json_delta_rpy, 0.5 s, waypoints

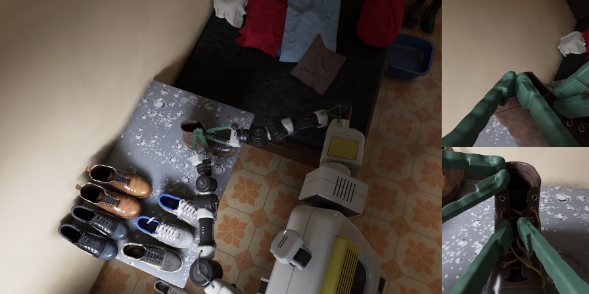R 695 -418 130, 95 18 -27, 22 -96 16, 8. L 730 -389 192, 53 -85 5, -58 -40 -71, 0. Camera 352 135 1540, 17 -34 -93, -93 -38 -4

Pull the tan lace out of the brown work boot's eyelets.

{"right": {"position": {"x": 3.3, "y": -0.1, "z": -2.9}, "rotation": {"roll": -0.1, "pitch": -0.2, "yaw": -0.1}, "grip": 0.00}, "left": {"position": {"x": 2.2, "y": 1.5, "z": -8.1}, "rotation": {"roll": 0.4, "pitch": 0.4, "yaw": 0.1}}}
